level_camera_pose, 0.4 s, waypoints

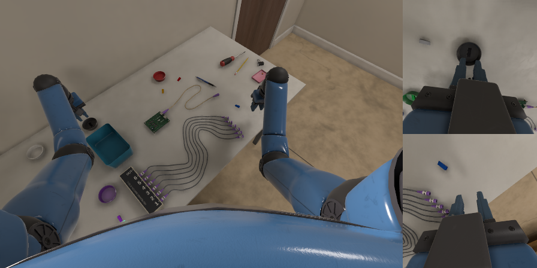R 261 721 526, -4 99 14, 98 1 18, 30. L -541 715 472, -6 99 9, 73 -2 69, 19. Base. Head -6 62. Camera 802, 0 88 47, 100 0 0
R565680381496599514598501518030 L365679368494599509573498569019 B500500500 E500500

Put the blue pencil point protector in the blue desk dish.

R558682388492599513588501547030 L365678368494599509573498569019 E501500
